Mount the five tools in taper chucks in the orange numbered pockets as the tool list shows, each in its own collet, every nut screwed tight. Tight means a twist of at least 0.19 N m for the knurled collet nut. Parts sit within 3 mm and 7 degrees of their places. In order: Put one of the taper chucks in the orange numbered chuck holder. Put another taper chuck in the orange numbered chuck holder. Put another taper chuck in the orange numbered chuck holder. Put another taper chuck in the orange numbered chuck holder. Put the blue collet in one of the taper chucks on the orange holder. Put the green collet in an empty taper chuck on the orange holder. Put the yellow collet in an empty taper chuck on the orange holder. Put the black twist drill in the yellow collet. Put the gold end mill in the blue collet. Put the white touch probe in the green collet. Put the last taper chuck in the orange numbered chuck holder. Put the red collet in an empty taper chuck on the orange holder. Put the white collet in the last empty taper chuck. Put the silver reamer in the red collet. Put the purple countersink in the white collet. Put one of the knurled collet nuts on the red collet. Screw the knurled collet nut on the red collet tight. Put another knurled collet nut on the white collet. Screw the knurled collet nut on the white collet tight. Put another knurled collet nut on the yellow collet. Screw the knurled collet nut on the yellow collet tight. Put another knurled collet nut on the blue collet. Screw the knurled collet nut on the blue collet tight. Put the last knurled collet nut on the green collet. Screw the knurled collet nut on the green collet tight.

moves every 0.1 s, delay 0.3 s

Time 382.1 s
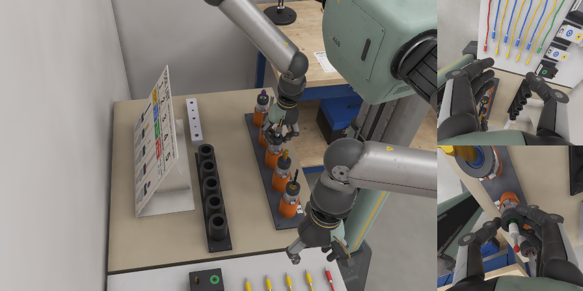C548 R549737473493600502405493532035t500477644i523518644m500529647r477517645e501619494 L552703353500600500406500465056t500538645i523464646m500464647r477464646e620616333

R499500501501554500500e495506510
R499500502501554500500
R499500502501555500500
R499500502500555500500
R499500503500555500500e495507517
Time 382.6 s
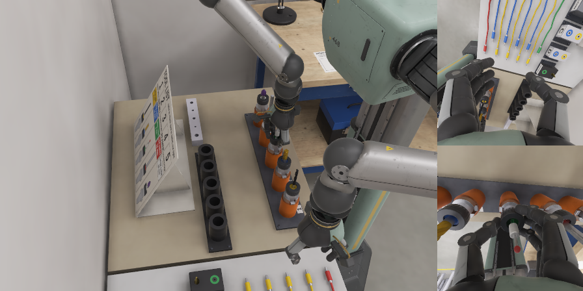C548 R548737472498600507479493598035t500477644i523517644m500529647r477517645e499622498 L552703353500600500406500465056t500538645i523464646m500464647r477464646e620616333

R500500503501555500500
R500500503501555500500
R501500503500554500500
R501500503500554500500e496509518
R502500503501554500500
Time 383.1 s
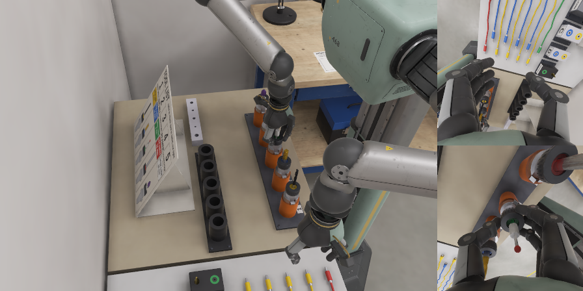C548 R547737473505600505574493567035t500477644i523517645m500529647r477517645e496626507 L552703354500600500406500465056t500538645i523464646m500464647r477464646e620616333

R502500503501555500500
R503500502500554500500e497509513
R503500502500555500500
R503499502500555500500
R503500501500554500500e499505502
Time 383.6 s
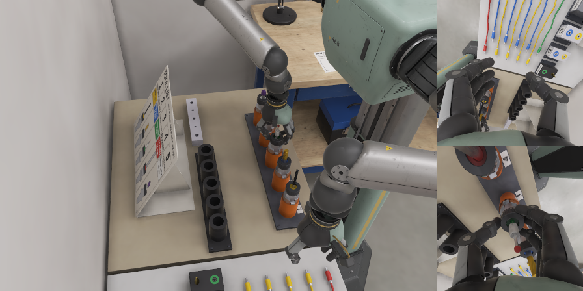C548 R547737474507600499595493471035t500477644i523517645m500529647r477517645e494632517 L552703354500600500406500465056t500538645i523464646m500464647r477464646e620616333

R503500500500554500500
R503500500500554500500
R503500500500548500500t500510497i500498499m500489497r500498499
R502500499500535500500t500499500i500499500m500499500r500499500
R501500499500521500500i500501500m500501500r500501500
